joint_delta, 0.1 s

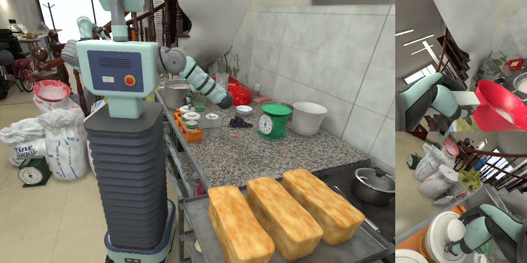R joints 1 53 -20 122 65 -67 21, 362 -254 171, 0 0 -100, 82 57 0, 49, tips 14 8 105, 19 70 106, 4 68 106. L joints 51 21 26 112 74 -127 54, 538 300 543, 43 -28 -86, -90 -5 -44, 27, tips 12 -18 105, 17 -57 105, 3 -58 105. Torso joints 372. Base. Camera -1030 -417 731, 88 6 -47, 8 -100 3

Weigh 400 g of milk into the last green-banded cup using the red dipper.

R500500500500500500500514t500491499i500509500m500510500 L500500500501500500500485t502481496i499512496m501505498 B500500500
